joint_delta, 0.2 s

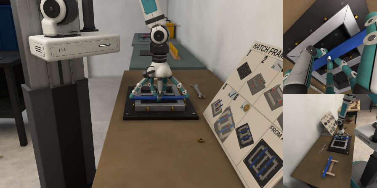R joints -40 34 127 0 19 -101, 368 259 909, 0 0 -100, -77 64 0, 26, tips 0 -24 147, 111 -36 130, 11 15 146, -11 15 146, -111 -36 130. Torso joints 791. Base. Camera 1029 -380 1255, -72 60 -34, 64 77 -1

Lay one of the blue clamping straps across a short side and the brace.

R500496501501504499501t500501499i501500499m501500500r499500500l501500500
